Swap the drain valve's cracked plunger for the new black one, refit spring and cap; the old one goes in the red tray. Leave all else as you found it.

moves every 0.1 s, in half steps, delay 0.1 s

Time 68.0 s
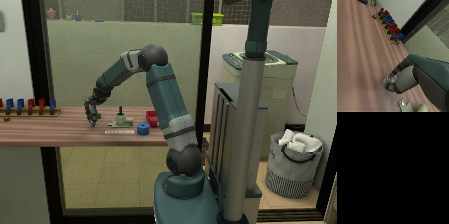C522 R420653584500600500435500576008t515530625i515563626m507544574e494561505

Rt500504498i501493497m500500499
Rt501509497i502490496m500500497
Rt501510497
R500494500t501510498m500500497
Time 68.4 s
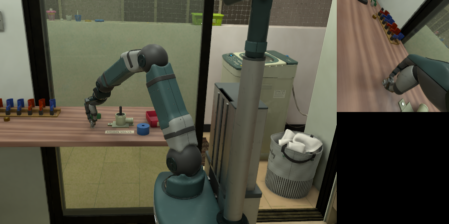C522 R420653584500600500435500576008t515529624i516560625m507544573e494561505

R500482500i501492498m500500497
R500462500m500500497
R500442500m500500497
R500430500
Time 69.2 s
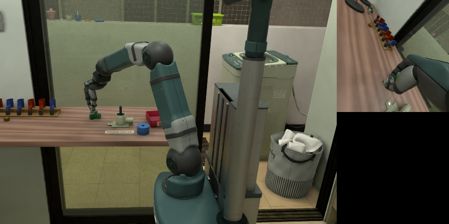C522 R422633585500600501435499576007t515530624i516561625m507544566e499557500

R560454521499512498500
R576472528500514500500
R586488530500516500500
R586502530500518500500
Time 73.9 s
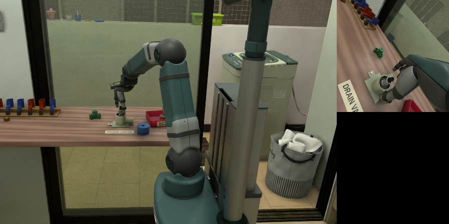C522 R452638595500600500453500588050t515503624i515591625m506544574e508555499

R547460466500506500500
R567480451500508500500
R577494445500510500500
R578510447500512500500
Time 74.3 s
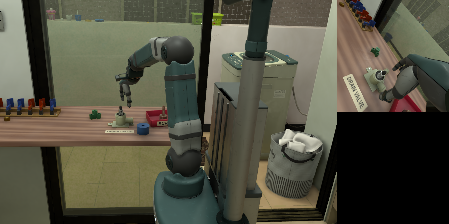C522 R461629589500600500456500590050t515503624i515591625m506544574e514551488

R577528450500512500500
R563546457499510498500
R544564471499506498500
R524564486499504498500
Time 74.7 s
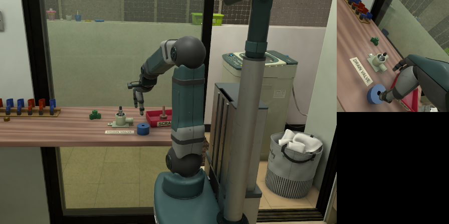C522 R477637577499600501464499593050t515503624i515591625m506544574e521549475

R513548495
R506528500
hold
hold
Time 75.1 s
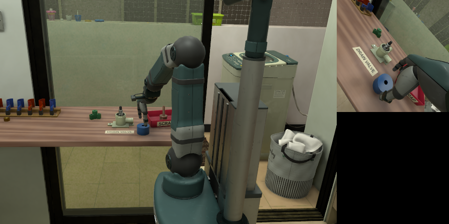C522 R480646575500600500465500594050t515503624i515591625m506544574e520550478

hold
hold
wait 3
R498516501
R498532501
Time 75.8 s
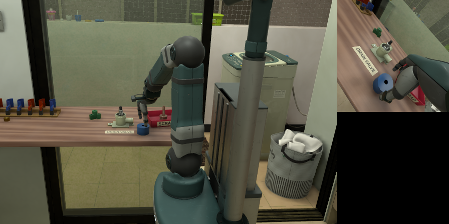C522 R480646576500600500465500594050t515503624i515591625m506544574e520550478

R500536500
R500532500
R500520500
hold
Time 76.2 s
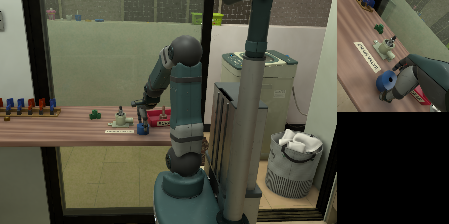C522 R480653576500600500465500594050t515503624i515591625m506544574e518550482

hold
R500500500
Rt500506500i500493500
Rt500513500i500487500
Ri500487500
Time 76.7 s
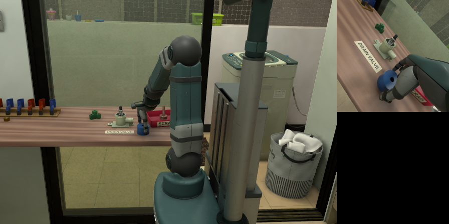C522 R480654576500600500465500594046t515505624i515588625m506544574e518550482

Rt500511500i500488500
Rt500499500i500499500
Rt501506500i501492500m500500499
Rt501515498i502485498m500500497
Rt501522497i502479497
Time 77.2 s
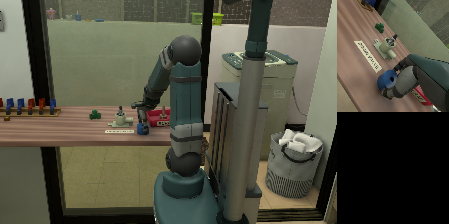C522 R480654576500600500465500594035t515512625i515579626m506544574e518550482

R500498500m500500497
R500488500t501523496i502478495m500500497
R500472500m500500497
R500448500m500500497
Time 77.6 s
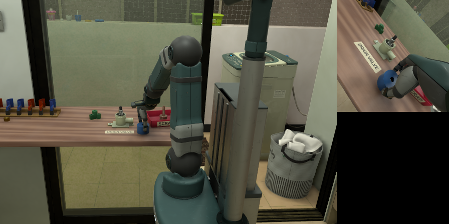C522 R480652576500600500465500594033t515513624i515578625m506544570e518550482

R500430500i502478496m500500497
R496422502
R490422506500498500500m500500497
R475428519500496500500
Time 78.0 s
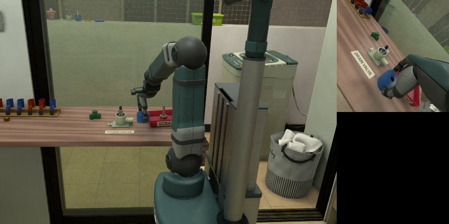C522 R479637576500600500465500594033t515513624i515579625m506544566e521549475

R460438529500494500500m501500497
R441456541498490501500
R427474549500490500500
R420492554500488500500m500501499
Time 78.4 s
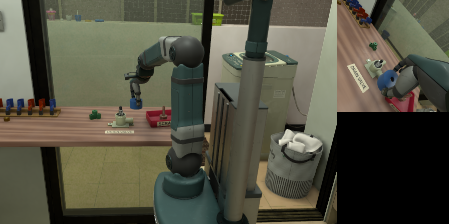C522 R469625583500600500460500592033t515513624i515579625m507544563e519550478

R420506552500490500500
R432524545501492502500
R447540534501494502500
R471542518
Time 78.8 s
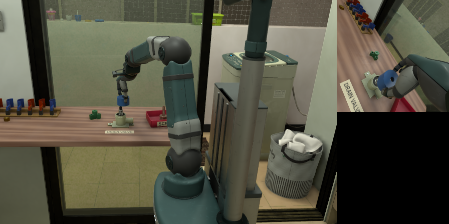C522 R453629595500600499453501588033t515513624i515579625m507545563e509553496

R489532505
R499518498
hold
hold
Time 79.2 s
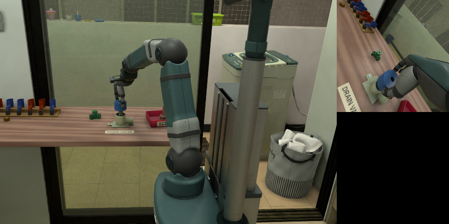C522 R452633595500600500453500588033t515513624i515579625m507545563e508554498

hold
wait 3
R501506502
R501514502
R501522502
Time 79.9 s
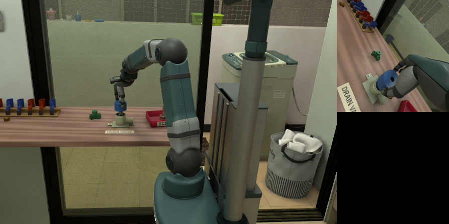C522 R452634596500600500453500588033t515513624i515579625m507545563e508554498

R500524500
R500520500
R500514500
R499508498
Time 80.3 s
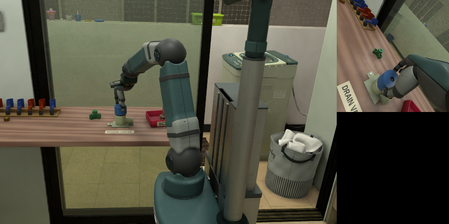C522 R452639596500600500453500588033t515513624i515579625m507545563e507555499

R498506496
R498504496
R499504498
hold
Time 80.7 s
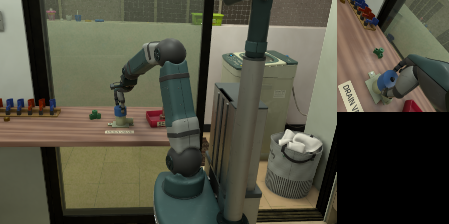C522 R451640595499600500453500588034t515513624i515578625m507545562e507555499

R500504500
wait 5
R500504500497506503500
R503504501493516509500
R504504500489528515500
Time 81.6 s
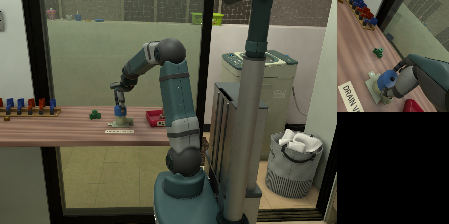C522 R451640595497600499456500590034t514513624i515578625m507545563e507555499

R505504502487536522500
R506504500486540525500
R506504500488542529500
R506506500490542530500
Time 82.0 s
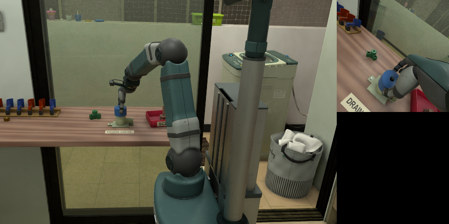C522 R452640595479598494481502598034t513513624i515578625m507545563e508555499

R507506497493540531500
R507506497494540533500t505523497
R507506495496536532500
R505506496498528527500
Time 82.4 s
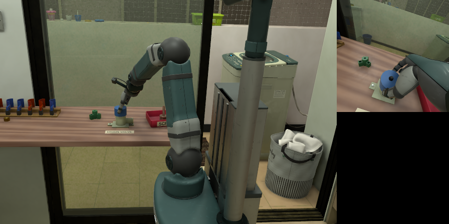C522 R452640595453588502513504599034t513513624i516578625m507545563e511553495

R503506497497520520500
hold
R498504496
hold
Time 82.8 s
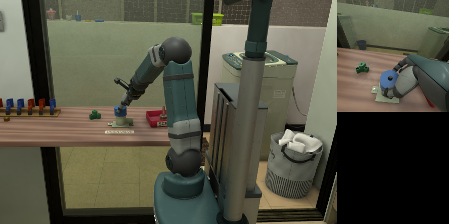C522 R453640596446584507520506598034t514512625i516578625m507545563e511553494

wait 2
Rt502512499i500489499
Rt499500500i500500501
Rt500498500i500502500
Rt500496500i500504500
Rt501492499i500509499m500499503
Ri499510499m500499507
Rt501496500i499507500m500498507
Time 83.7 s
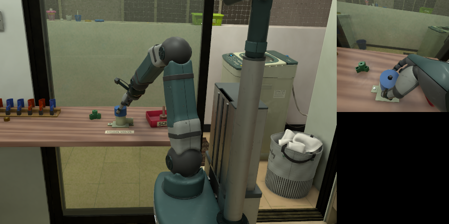C522 R453641595446584506521507598041t514508625i516583626m507545563e511553494

Rt501500500i499502500m500499507
R498496501499498498500m499500505
R498490501499492492500m499501504
R497480503500484483500
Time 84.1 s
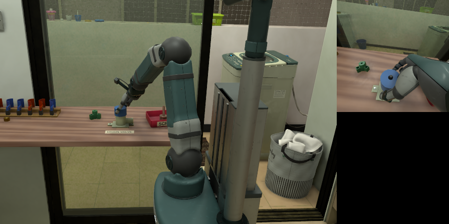C522 R452640595446584505520507598047t515504624i515589625m507543572e511553494

R495468504500472474500
R496464500502464469500
R500466494504460466500
R503474486506458467500
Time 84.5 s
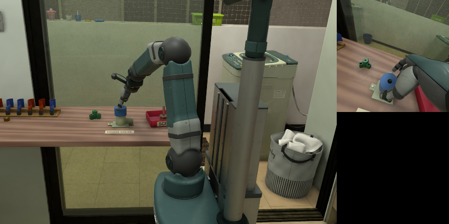C522 R452635595462593497503504600047t515505624i515589625m506544574e511553494

R505488476509458468500
R508496471510458472500
R509500468511458474500
R508502473511464478500
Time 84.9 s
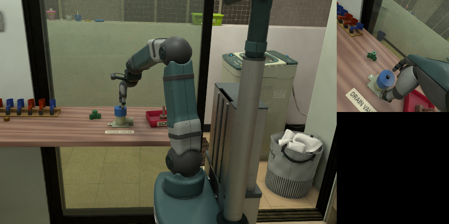C522 R455632590490599496468501595047t515505624i515589625m506544574e512552491

R505502481507476486500
R502500488503486492500
hold
hold
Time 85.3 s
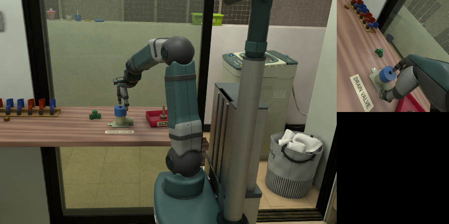C522 R457632586500600500453500588047t515505624i515589625m506544574e513551489

R500500500500500500500
hold
hold
R501506497
R501510497
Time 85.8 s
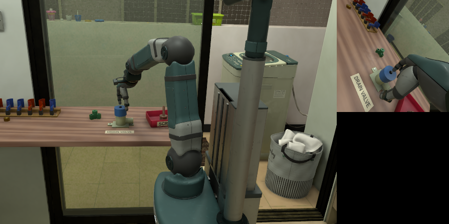C522 R457633586500600500453500588047t515505624i515589625m506544574e513551489

R502512499
R500514500
R500514500
R501516497
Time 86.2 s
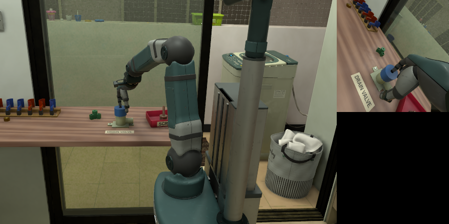C522 R457634586500600501453499588047t515505624i515589625m506544574e513551489

R500518500i500499500
R500516500
hold
Ri500497501
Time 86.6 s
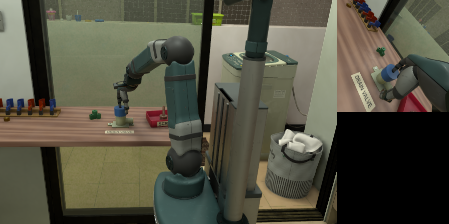C522 R457636586499600501453498588047t515505624i515590625m506544574e513551489

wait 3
Ri501496501
hold
hold
R502498499t500493500i501504500
R499488503i501506500
R490484519
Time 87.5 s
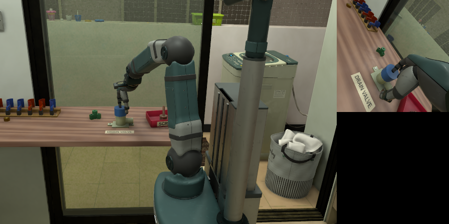C522 R457635586499600501453499588048t515504624i515590626m506544574e513551489

R482486535i500504500
R480508536i499501500
R485528528
R493534514
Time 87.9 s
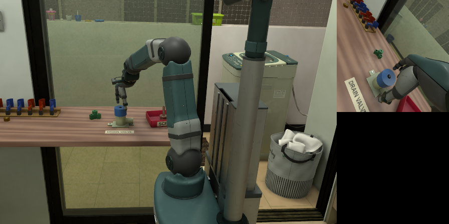C522 R454634592500600500453500588057t515498624i516596626m506544574e510553494

R499530503
R501518497
hold
hold
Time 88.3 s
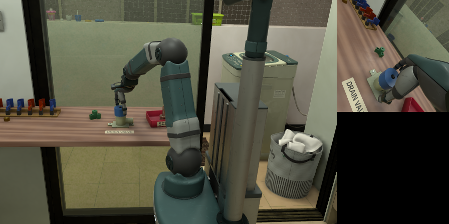C522 R453640593500600500453500588057t515498624i515596626m506544574e508554497

hold
hold
R506500489
R513500480
R524498486500504500500
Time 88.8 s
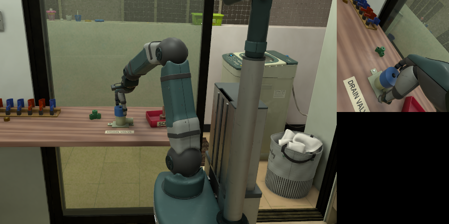C522 R454640592500600500453500588057t515498624i515597625m506544574e509554497

R533500495500506500500
R538500493500506500500i500492501
R537500485500506500500i500489502
R531500475i501487502
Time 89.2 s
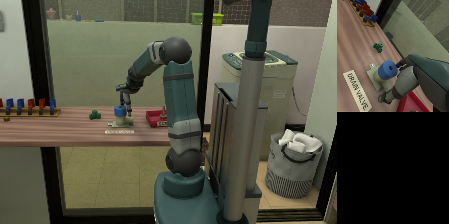C522 R460640591500600500456500590060t515498624i514603623m506544574e511553494

R521498466i502487502
R505500459500496500500i503488502
R490500459500494500500i504491502
R475502465500490500500i505496502
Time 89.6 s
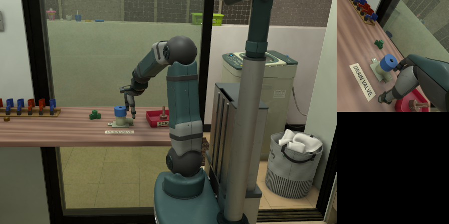C522 R465640584500600500457500590054t515498624i512590625m506544574e515551488

R465502471499488498500i505501501
R459502480499490498500i505507500
R458502491500490500500i503510500
R458502504500492500500i502513499
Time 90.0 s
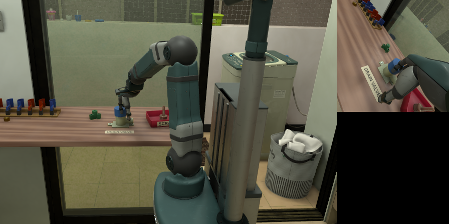C522 R458640578500600500451500587051t515498624i517584627m506544574e515551485

R461502516i500515498
R471502529i501515498
R482502535i499513497
R496500538500504500500i498510498
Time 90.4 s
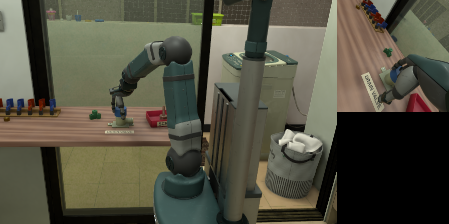C522 R451641582500600500448500586057t515498624i520595626m506544574e512552490

R511500537500506500500i497506498
R524500531501508502500i496503499
R531500524501508502500i496500499
R538498515500508500500i496496500
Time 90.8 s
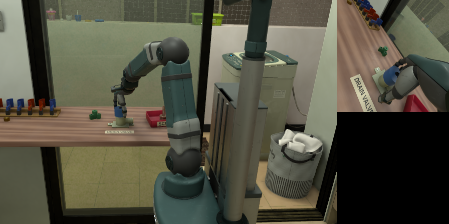C522 R454641589500600500452500588061t515498624i519605624m506544574e510553494

R543498504500508500500i495493501
R539500491i496491502
R534500478502504499500i497489503
R523500467i500488503
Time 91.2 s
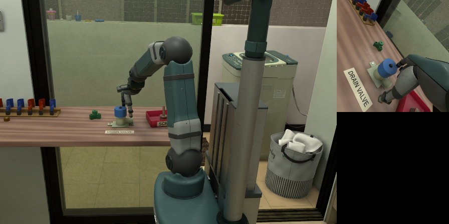C522 R462641590500600500457500590061t515498624i512604623m506544574e512552493

R510500461500498500500i502488503
R494500459500494500500i503489503
R478502461500492500500i504492502
R466504469499490498500i504497501
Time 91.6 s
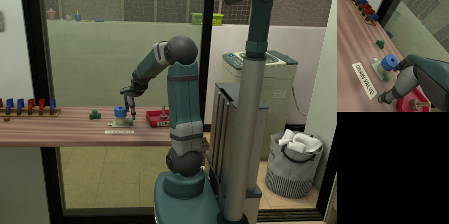C522 R464641582499600501456499590054t515498624i512590626m506544574e515551487

R456502477499488498500i504503500
R454502488500490500500i504508499
R456502503500492500500i503512499
R460502514500494500500i502515498
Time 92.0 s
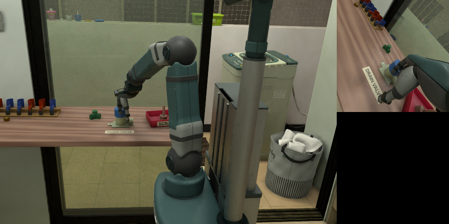C522 R456641579500600500450499586050t515498624i517582627m506544574e514551487

R467502524i500518498
R481502534i500517497
R494500539500504500500i499514497
R509500537500506500500i498508497
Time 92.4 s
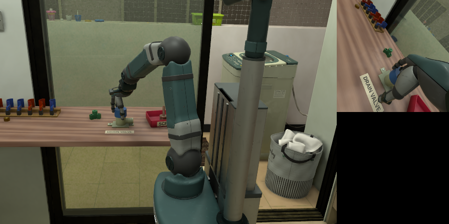C522 R451642584500600500449500586058t515498624i519598625m506544574e511552491

R520500533500508500500i497504498
R531500524500508500500i497501499
R536498515500508500500i496498501
R537500507501508502500i496495502
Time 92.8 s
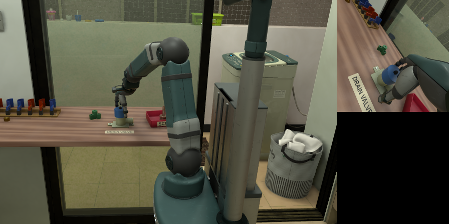C522 R456642590500600500454501589062t515498624i518606623m506544574e510553495

R530500501501506502500i495491502
R520500496i497489502
Ri498489502
Ri500490502
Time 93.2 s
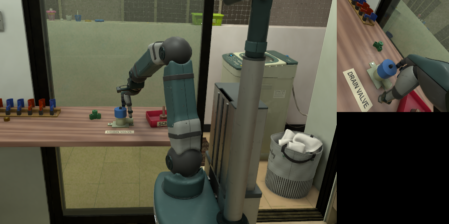C522 R460642591500600500457500590059t515498624i512601624m506544574e512553494

Ri502490503
Ri503490503
hold
Ri504491502
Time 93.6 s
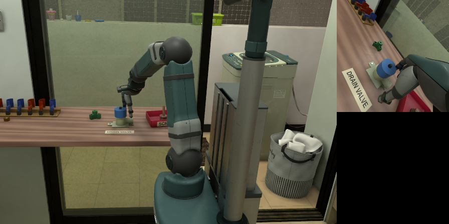C522 R461641591500600500457500590058t515498624i512598625m506544574e512553494

Ri504491502
hold
Ri504491501
R497502493
R504502488499498498500
